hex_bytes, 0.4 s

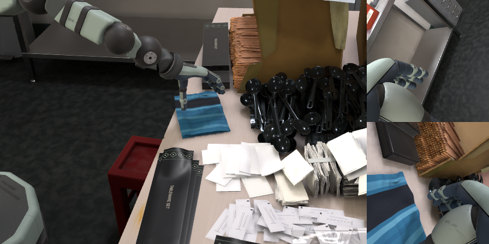R -1 685 1103, 22 97 -8, 86 -15 50, 81, tips 13 -10 103, 18 89 104, 3 89 105, -11 90 102. L -489 554 1712, 0 100 0, -64 0 -77, 81, tips 13 10 103, 18 -89 104, 3 -89 105, -11 -90 102. Camera 725, -4 56 82, 100 7 0

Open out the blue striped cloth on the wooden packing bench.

7DD7E77FF92A8FAB2C0008008008008008008008008008008008008007FC7FC7FF8008007FF000800800800800800800800800800800800800
